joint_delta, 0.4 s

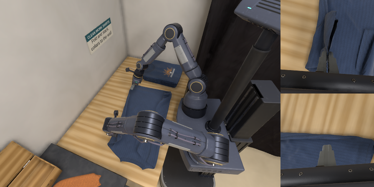R joints 22 33 -5 104 12 18 -42, 506 -350 122, 39 15 -91, 6 -99 -13, 0. L joints -10 57 -1 81 2 41 -88, 547 25 102, 0 -36 -93, -99 11 -4, 3. Torso joints 579. Base. Camera 328 483 980, 9 -67 -74, -100 -9 -5

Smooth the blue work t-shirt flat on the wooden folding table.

R318490407581443445583500 L564515559431539554449497 B500500500
